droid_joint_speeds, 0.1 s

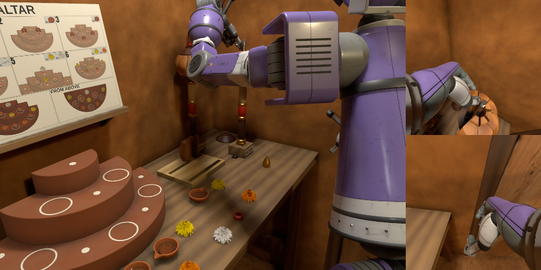R joints 63 50 -80 124 4 -94 140, 435 -183 69, 34 22 -91, 54 -84 0, 30, tips 16 16 107, 16 78 108, 6 43 74, -10 40 66. L joints 98 29 -24 72 67 -90 41, 645 158 450, -7 -65 -76, -99 -2 11, 8, tips 16 -30 124, 16 -64 126, 7 -43 70, -10 -42 61. Torso joints 442. Base. Camera -549 451 562, 92 -11 -37, -12 -99 -2

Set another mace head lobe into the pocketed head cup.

[0.00, 0.00, 0.00, 0.00, 0.00, 0.00, 0.00, 0.68, 0.000, 0.000, 0.000, 0.000, 0.000, 0.000, 0.000, 0.000, 0.000, 0.000, 0.000, 0.000, 0.13, -0.03, -0.01, -0.15, 0.00, -0.04, -0.06, 0.92, 0.000, 0.000, 0.000, 0.000, 0.000, 0.000, -0.010, 0.008, 0.021, 0.000, 0.003, 0.013, 0.000, 0.000, 0.000, 0.00]
